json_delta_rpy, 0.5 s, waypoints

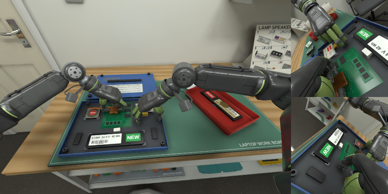R 384 -59 816, 1 -1 -100, 5 100 -1, 61, tips 15 9 124, 24 85 125, 6 85 125, -10 40 66, -22 39 60. L 459 83 801, 0 0 -100, 6 100 0, 19, tips 16 -23 107, 17 -69 108, 6 -44 69, -10 -40 61, -21 -40 55. Base. Head -7 43. Camera 102 -11 1206, 73 -9 -68, -12 -99 0

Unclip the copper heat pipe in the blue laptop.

{"right": {"position": {"x": -0.4, "y": -2.5, "z": -12.3}, "rotation": {"roll": -2.3, "pitch": 0.3, "yaw": 0.1}, "grip": 0.67, "thumb": {"thumb_x": 0.1, "thumb_y": -0.2, "thumb_z": 0.0}, "index": {"index_x": -1.0, "index_y": 2.9, "index_z": 0.8}, "middle": {"middle_x": 1.0, "middle_y": 4.0, "middle_z": 1.1}, "ring": {"ring_x": -0.1, "ring_y": -0.7, "ring_z": -0.6}, "little": {"little_x": 0.7, "little_y": -0.1, "little_z": -0.2}}, "left": {"position": {"x": 1.1, "y": -0.9, "z": 14.9}, "rotation": {"roll": -0.5, "pitch": 0.1, "yaw": 0.5}, "grip": 0.04, "thumb": {"thumb_x": 2.5, "thumb_y": -26.1, "thumb_z": -12.5}, "index": {"index_x": 4.9, "index_y": 25.1, "index_z": -14.5}, "middle": {"middle_x": 0.0, "middle_y": 0.0, "middle_z": -4.4}, "ring": {"ring_x": 0.1, "ring_y": -0.9, "ring_z": -4.2}, "little": {"little_x": -0.3, "little_y": -0.5, "little_z": -3.3}}, "base": {"forward": 0.0, "left": 0.1, "turn_left": 0.0}}
